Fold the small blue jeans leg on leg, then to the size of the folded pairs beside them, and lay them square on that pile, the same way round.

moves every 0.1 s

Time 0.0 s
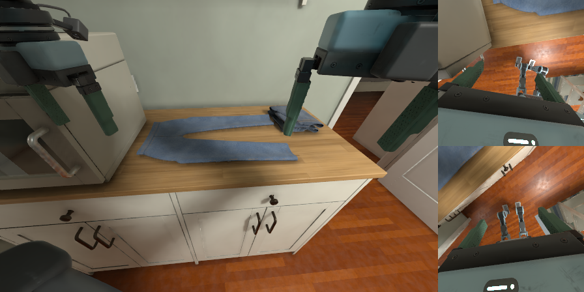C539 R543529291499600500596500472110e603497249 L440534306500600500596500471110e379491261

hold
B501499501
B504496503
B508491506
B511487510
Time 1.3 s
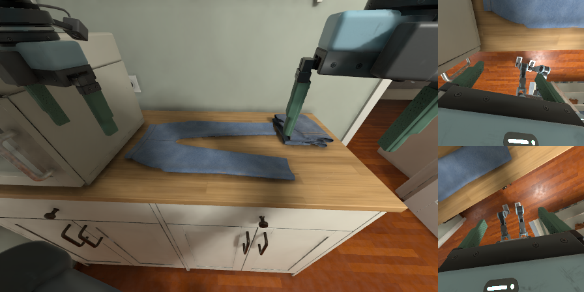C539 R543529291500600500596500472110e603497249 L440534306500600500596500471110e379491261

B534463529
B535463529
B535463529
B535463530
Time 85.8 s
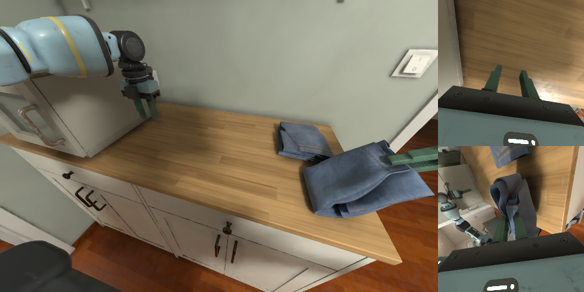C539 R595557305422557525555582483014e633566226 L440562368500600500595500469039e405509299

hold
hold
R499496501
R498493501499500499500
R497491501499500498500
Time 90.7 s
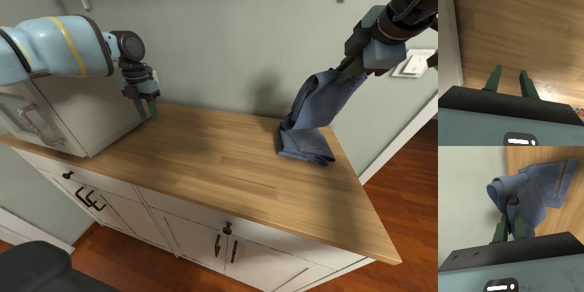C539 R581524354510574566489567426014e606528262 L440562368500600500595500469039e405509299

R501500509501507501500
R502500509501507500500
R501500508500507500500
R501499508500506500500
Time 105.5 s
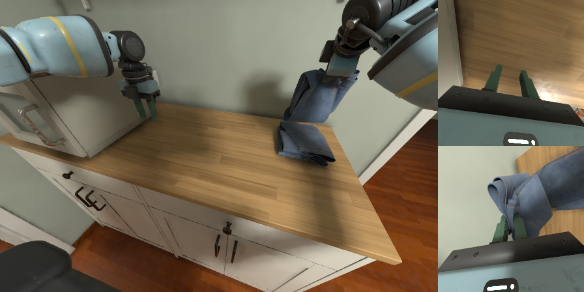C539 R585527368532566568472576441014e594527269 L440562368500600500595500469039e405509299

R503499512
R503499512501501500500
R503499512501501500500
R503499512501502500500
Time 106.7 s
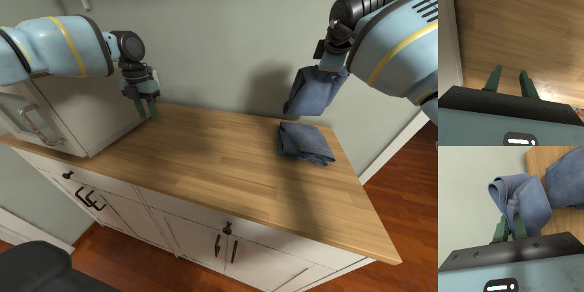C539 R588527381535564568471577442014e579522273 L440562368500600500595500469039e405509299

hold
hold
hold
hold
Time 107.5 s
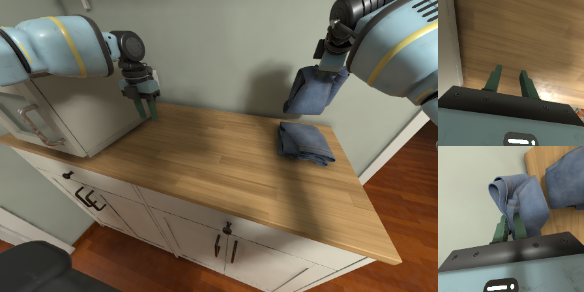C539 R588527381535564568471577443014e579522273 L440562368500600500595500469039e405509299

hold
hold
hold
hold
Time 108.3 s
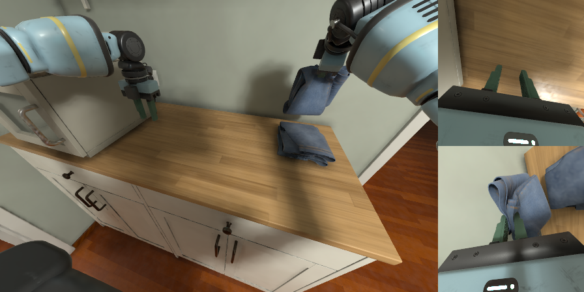C539 R588527381535564568471577443014e579522273 L440562368500600500595500469039e405509299

hold
hold
hold
hold
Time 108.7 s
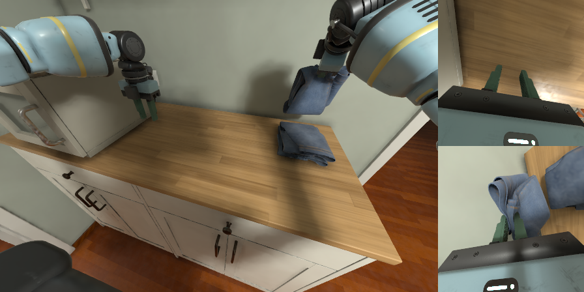C539 R588527381535564568471577443014e579522273 L440562368500600500595500469039e405509299

R500500502501501500500
R499501505502502499500
R499502506503502499500
R498502506503502499500
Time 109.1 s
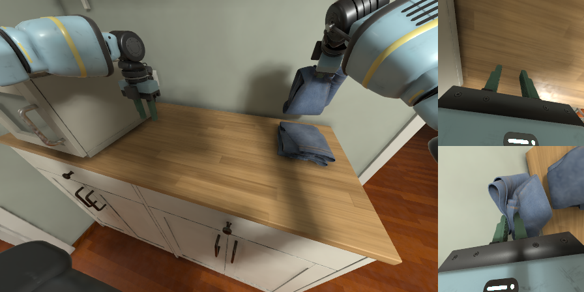C539 R588528383537562569471578445014e577522274 L440562368500600500595500469039e405509299

R499503505503502499500
R498502505503502499500
R499503504504502499500
R498504504504502498500
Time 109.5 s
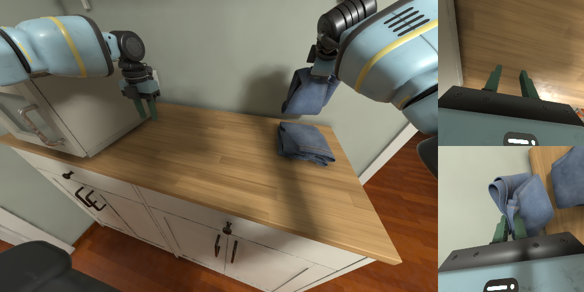C539 R587529385539559570471581448014e576523274 L440562368500600500595500469039e405509299

R499505503504502498500
R499504502504502499500
R500504501503502499500
R500505499
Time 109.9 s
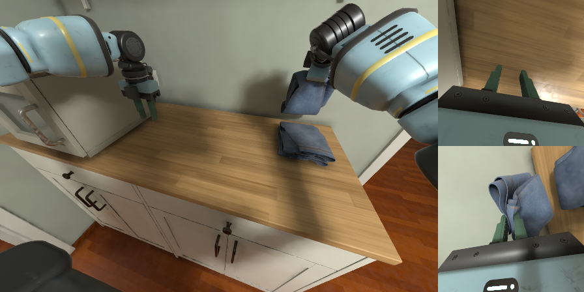C539 R587531386543554572472584454014e578526275 L440562368500600500595500469039e405509299

R499506497
R499507495
R498508493500501501500
R497508491
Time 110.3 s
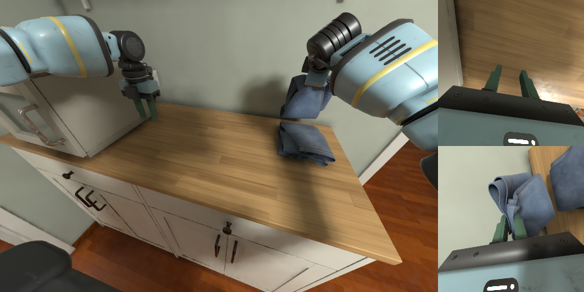C539 R586535384543554572472584454014e582529274 L440562368500600500595500469039e404509299

R497508490499500501500
R497508489499500501500
R497508488499500501500
R497508488500499501500
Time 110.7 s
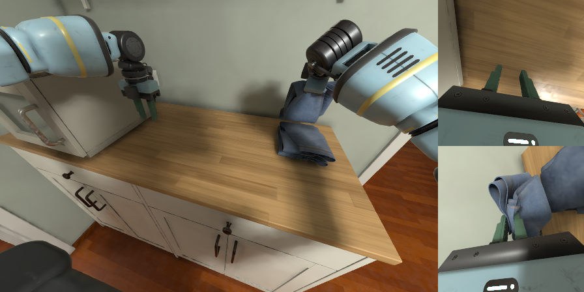C539 R585538380543556571471583452014e588532272 L440562368500600500595500469039e405509299

R496507487500498501500
R497506485
R497506483499499500500
R497507483499498500500
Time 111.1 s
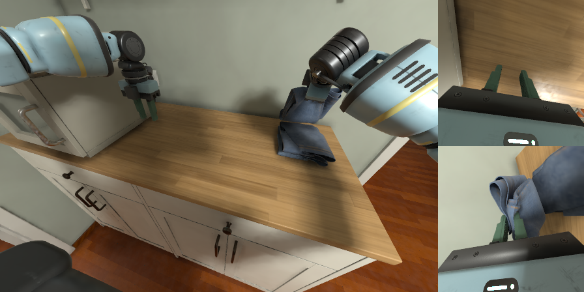C539 R584541373541556572472583451014e595536270 L440562368500600500595500469039e405509299

R497507484
R497508485500499501500e512512494
R497509486500499501500e512513493
R498509487501498500500
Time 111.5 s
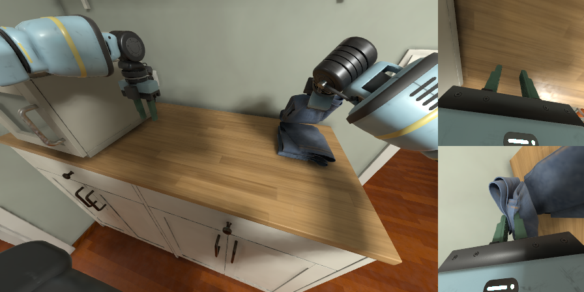C539 R582545366538557573473582450014e601540267 L440562368500600500595500469039e405509299

R499510487502498499500
R498510487
R497511488501499499500
R498511489501499499500
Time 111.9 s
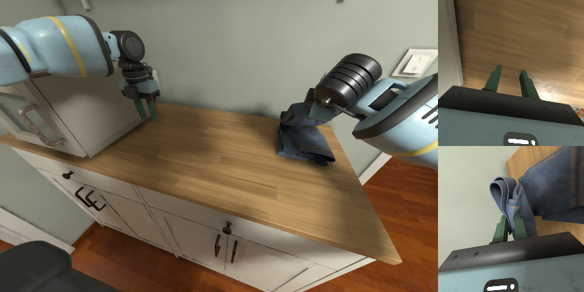C539 R581549361537555575476584451014e606544263 L440562368500600500595500469039e405509299

R499512490502499500500
R500512490502499500500
R499511491502499499500
R499510492502499499500
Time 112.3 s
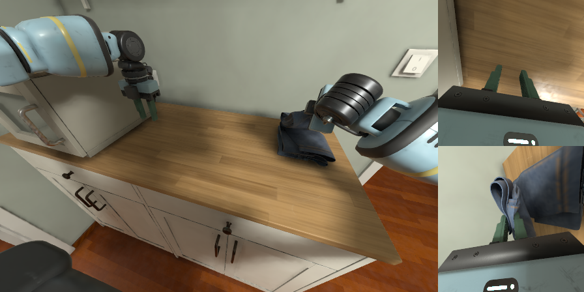C539 R581555357536552577477585453014e610548260 L440562368500600500595500469039e404509299

R499510493502499499500
R499511494502499499500
R499511494502499499500
R499511495502499500500
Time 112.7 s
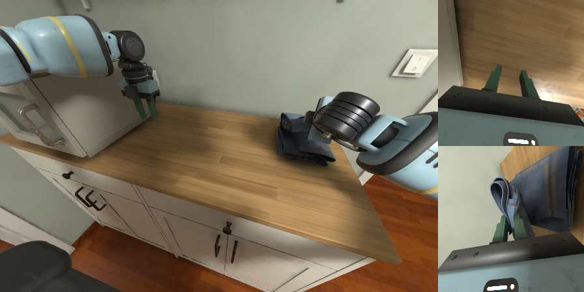C539 R580559354535550579480587454014e613551258 L440562368500600500595500469039e405509299

R500510495502499500500
R500510495502499499500
R500508496502500499500
R500508496502500499500
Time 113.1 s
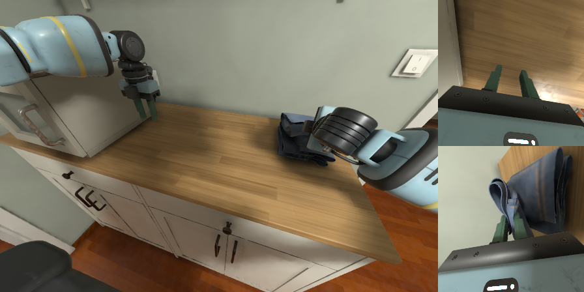C539 R580563352534547581481588456014e615554256 L440562368500600500595500469039e405509299

R501508497501499500500
R501507497501499500500
R500506497501499500500
R500507497501499500500
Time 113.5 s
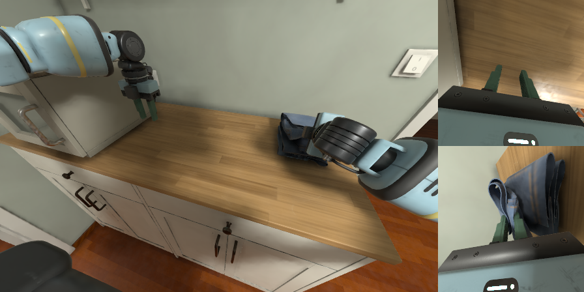C539 R580567350533546582482589457014e616556254 L440562368500600500595500469039e405509299

R500506498501499500500
R500505498
R500504499501499499500
R501504499
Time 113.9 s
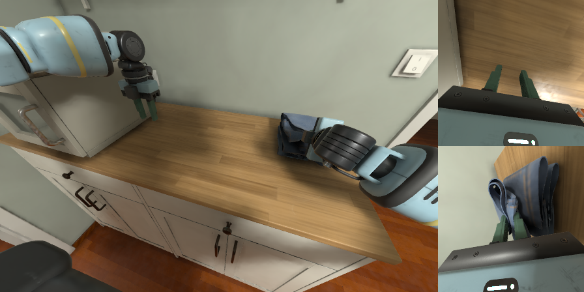C539 R580569350532545583483589458014e617558253 L440562368500600500595500469039e405509299

hold
R500501500
hold
hold
R500501499
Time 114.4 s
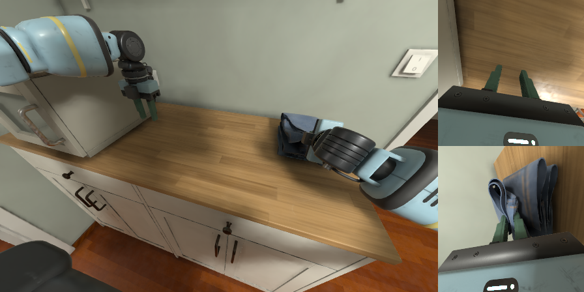C539 R580570349532545583484589458014e618558252 L440562368500600500595500469039e405509299

R500501498
R500502498500499501500
R500502497499499501500
R500502497
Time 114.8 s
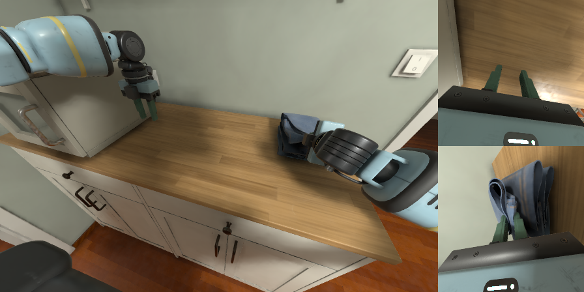C539 R580571348531546583483589457014e618558251 L440562368500600500595500469039e405509299

R499502496
R499502496500499500500
R500502496499499500500
R500502496
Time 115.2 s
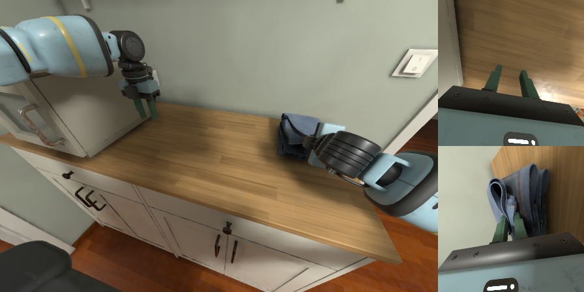C539 R580572347530547583484588456014e619559250 L440562368500600500595500469039e405509299

R499502496499499500500
R499502496
R499502496499499501500
R499502496
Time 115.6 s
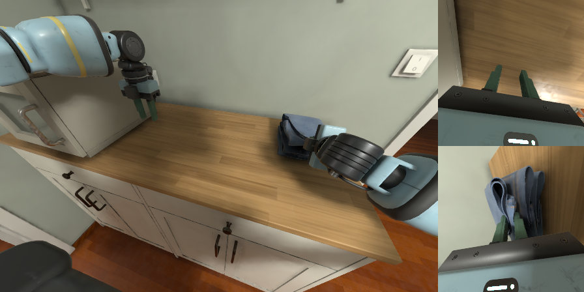C539 R580572345528548583484588455014e620559249 L440562368500600500595500469039e405509299

R500501497
hold
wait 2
R498500500
R497500500
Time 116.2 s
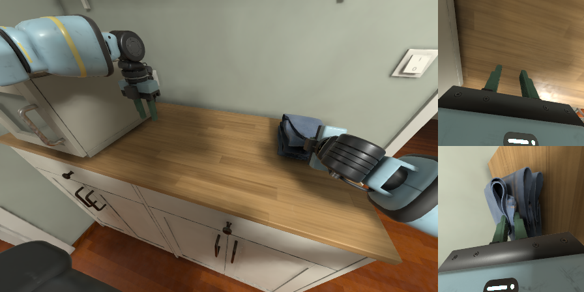C539 R579573345528548583484588455014e620559249 L440562368500600500595500469039e405509299

R496500501
R495500501
hold
hold
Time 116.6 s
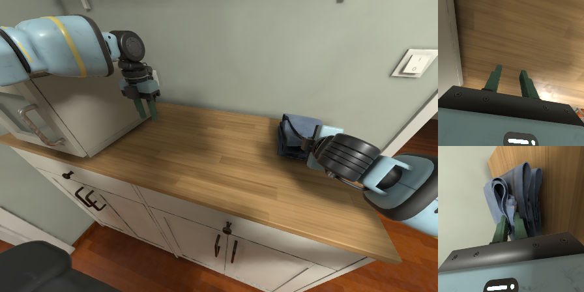C539 R578573345529548583484588454014e619559250 L440562368500600500595500469039e405509299

hold
R500499501500499500515
R500498502
hold
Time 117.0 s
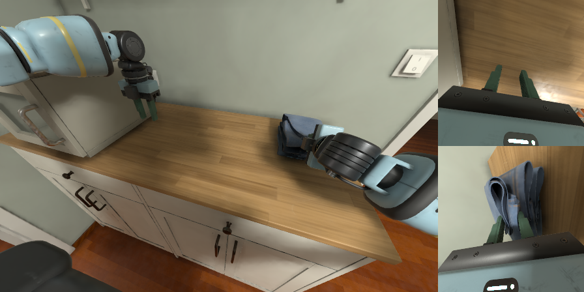C539 R578572346528548583484588454029e619559250 L440562368500600500595500469039e405509299

R500499501
R501498501
R501497501
hold
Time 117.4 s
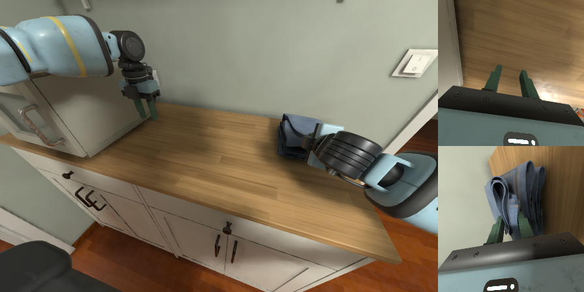C539 R578571346528548583484588454029e619559250 L440562368500600500595500469039e405509299

R500499500499500500500
hold
R499499498499500500500
R498500496499500501500
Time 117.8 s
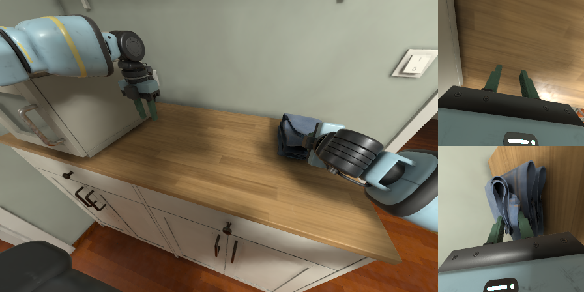C539 R578571346528549582484587453029e619558251 L440562368500600500595500469039e405509299

R498500494499500501500
R498500492
R497500491498500500500
R497500490
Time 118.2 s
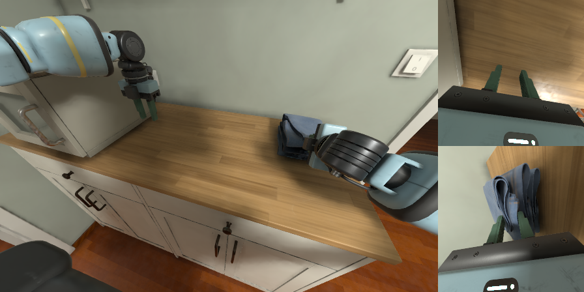C539 R577571342527551581483586452029e620558250 L440562368500600500595500469039e405509299

R496500490499500500500
R496500489499500501500
R497500489498500501500
R497500490
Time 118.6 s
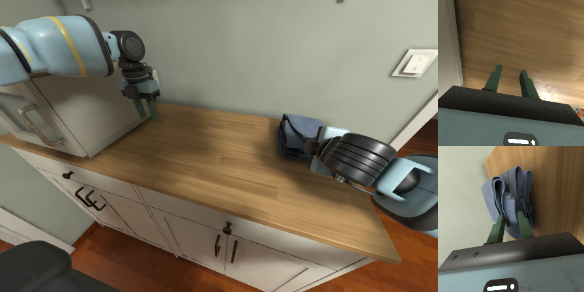C539 R575571338527553580483585450029e621558249 L440562368500600500595500469039e405509299

R497500490499500500500
R497500491499500500500
R498500492498500500500
R498498492497499501500
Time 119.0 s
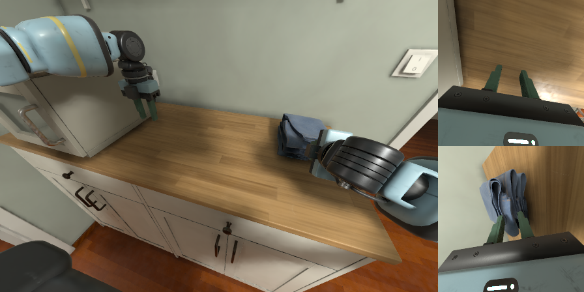C539 R574571334527555579483584448029e621558248 L440562368500600500595500469039e405509299

R498495491496499502500
R499492491495499502500
R500489491495500501500
R501486491495500501500
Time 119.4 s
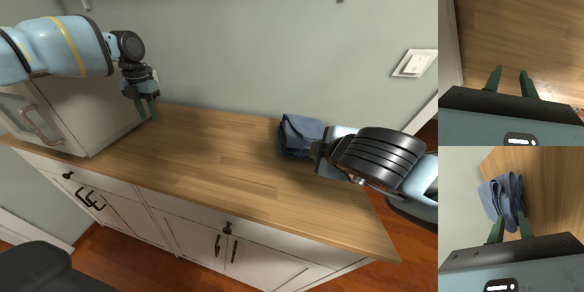C539 R574568330525560576481580443029e622555248 L440562368500600500595500469039e405509299

R501485492495499502500e502486500
R502485494494499502500
R503485495494499502500
R502486496495499502500
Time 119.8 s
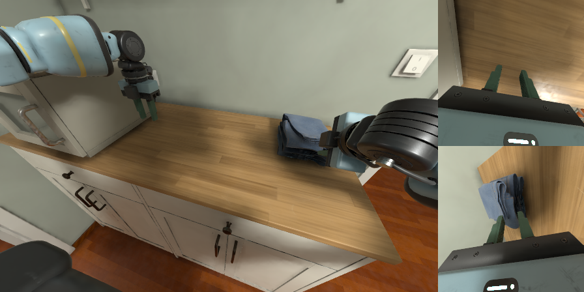C539 R575561327522567571480574436029e623549248 L440562368500600500595500469039e405509299

R504486497495500501500
R504485498495500501500
R503486498495499501500
R504486498495499502500
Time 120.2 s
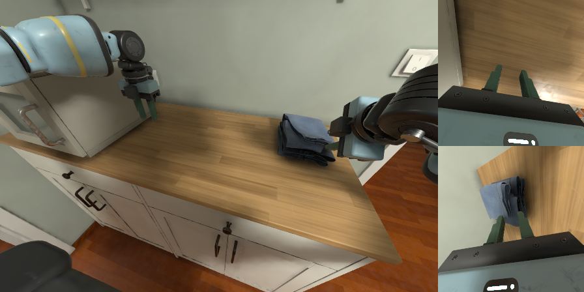C539 R576555326520572566479569431029e622545249 L440562368500600500595500469039e405509299

R504485498495499502500
R504484498495499501500
R504484498495499501500
R504485497494499502500
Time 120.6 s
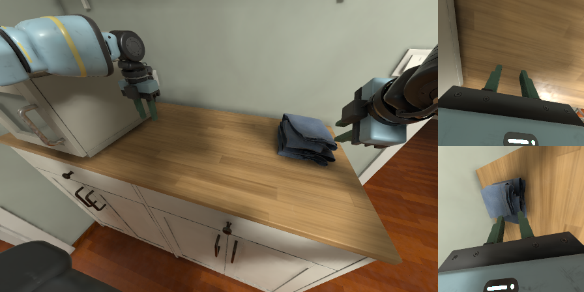C539 R578548325517578561479563425029e622541250 L440562368500600500595500469039e405509299

R505484497494499502500e499484500
R505483497495500501500e500478497 Le500500500
R505484497496500501500e500480498
R503490498497500501500
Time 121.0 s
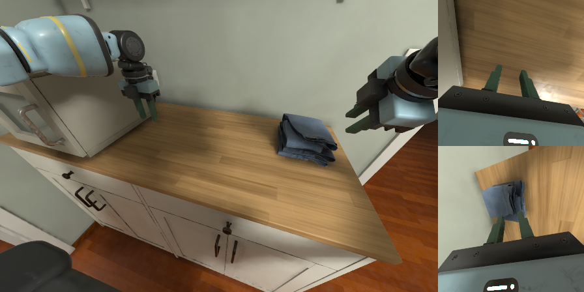C539 R580541324515582555478557421029e621533249 L440562368500600500595500469039e405509299

hold
hold
hold
hold
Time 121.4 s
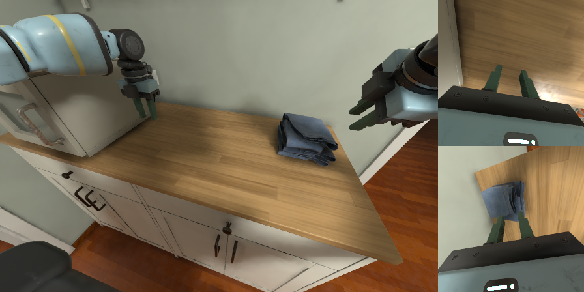C539 R580540324515583553477555420029e621532249 L440561368500600500595500469039e405509299

hold
hold
hold
hold
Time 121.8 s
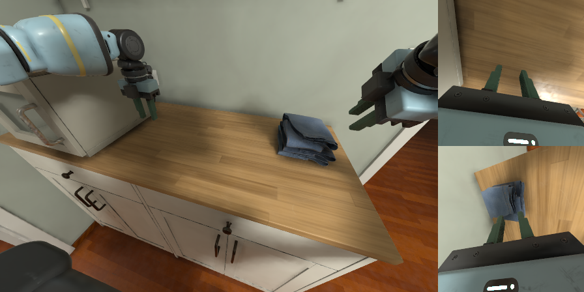C539 R580540324515583554478555420029e621532249 L440561368500600500595500469039e405509299

hold
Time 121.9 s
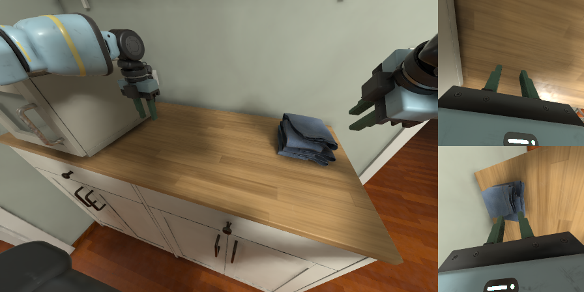C539 R580540324515583554478555420029e621532249 L440561368500600500595500469039e405509299

hold
hold
hold
hold
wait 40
done
